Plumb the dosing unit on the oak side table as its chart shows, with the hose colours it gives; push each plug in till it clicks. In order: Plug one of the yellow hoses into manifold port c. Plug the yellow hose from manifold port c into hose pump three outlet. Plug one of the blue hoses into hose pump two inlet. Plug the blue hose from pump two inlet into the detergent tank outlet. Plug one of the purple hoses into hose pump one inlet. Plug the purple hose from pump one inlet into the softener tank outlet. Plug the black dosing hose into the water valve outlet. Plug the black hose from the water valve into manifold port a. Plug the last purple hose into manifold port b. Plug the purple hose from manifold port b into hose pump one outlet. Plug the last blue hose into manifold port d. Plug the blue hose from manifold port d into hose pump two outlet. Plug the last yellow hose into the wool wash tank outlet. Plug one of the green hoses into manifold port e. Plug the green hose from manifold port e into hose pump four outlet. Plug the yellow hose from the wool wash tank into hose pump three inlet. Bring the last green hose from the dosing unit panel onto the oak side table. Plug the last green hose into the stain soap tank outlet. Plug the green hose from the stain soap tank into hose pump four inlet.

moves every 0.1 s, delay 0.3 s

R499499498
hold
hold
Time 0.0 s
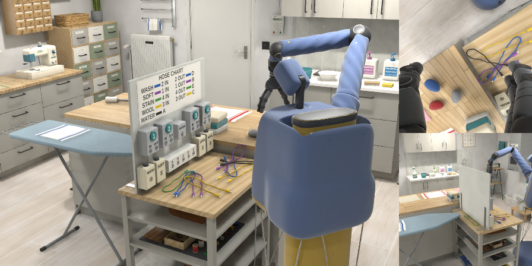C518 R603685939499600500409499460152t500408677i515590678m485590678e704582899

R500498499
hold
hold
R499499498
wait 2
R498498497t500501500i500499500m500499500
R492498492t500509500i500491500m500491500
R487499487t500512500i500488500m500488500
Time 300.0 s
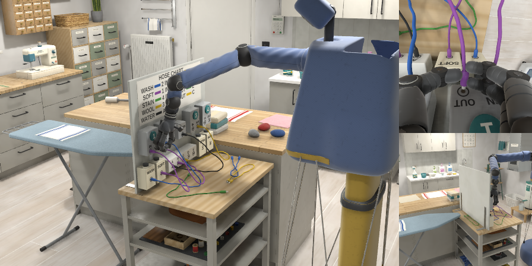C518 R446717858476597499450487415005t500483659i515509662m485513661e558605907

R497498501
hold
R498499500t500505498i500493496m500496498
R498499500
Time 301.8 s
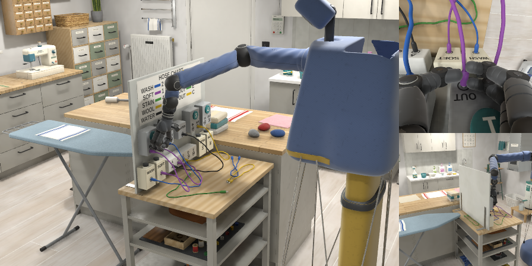C518 R443717859476597499450487415005t500484658i515508662m485513660e557605906

R491499505
R493499503
Rt500513493i500487492m500489494
hold
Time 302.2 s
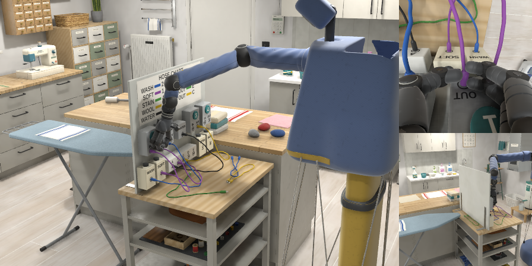C518 R442717860476597499450487415004t500484658i515508662m485513660e556605905

hold
R498498501t500514492i500486491m500488494
R501498499t500511494i500490493m500491495e501499501
R502499498t500502498i500502497m500500498e502498501
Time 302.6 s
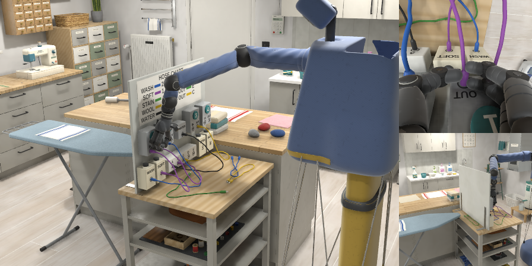C518 R442717860476597499450487414004t500484658i515508662m485513660e556605905

R502498498t500494500i500513498m500508499
R504498496t500491501i500515499m500511500
R507498494t500490501i500514499m500511501
R510498493t500495501i500507500m500506501
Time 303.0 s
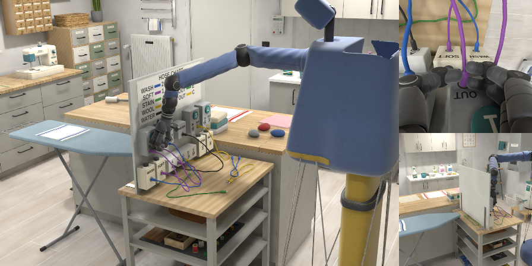C518 R442717860475597499450487415008t500483658i515513661m485514659e557604906

R511497493i500502500m500502500
R511495493t500501500i500499500
R510493494m500499500
R506495496
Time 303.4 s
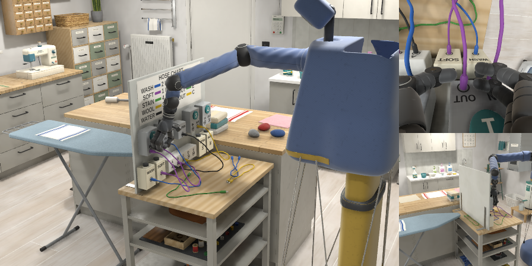C518 R446717858476597499450487415028t500474659i515525660m485524660e558604908

hold
R501499498
hold
hold
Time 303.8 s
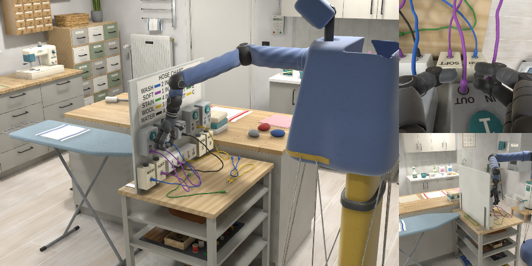C518 R448715857476597499450487415026t500475659i515524660m485523660e559604909

hold
R508488496t500498500i500502500m500502500
R517479494t500489500i500510500m500510500
R530475495501503498500t500486506i500518512m500519512
R542477496502506495500t500482516i500518516m500518516e512483510
R548478499503508493500t500485516e512477509
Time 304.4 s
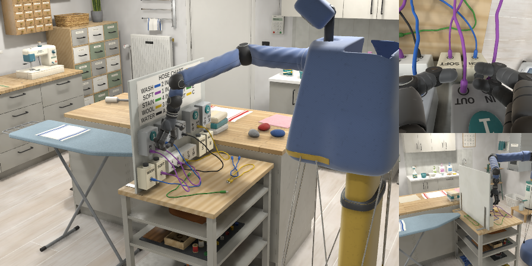C518 R449714856476597499450487415026t500475659i515524660m485524660e560603909

R550482501503509492500i500507508m500507508e509467505
R551487507503510493500t500496504i500504504m500504504e512460505
R550489514502512494500i500503502m500503502e517462508
R549497522501513495500e524479514
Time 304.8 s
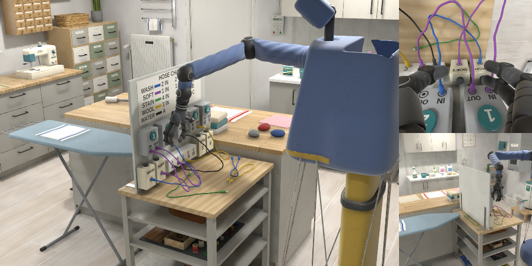C518 R468704856481598504441492419068t500454674i515544675m485544675e567591915

R546501529501514496500t500499500e527482516
R544505533500514497500e531487518
R540506535500515498500e536497522
R540507535500515499500e537507522
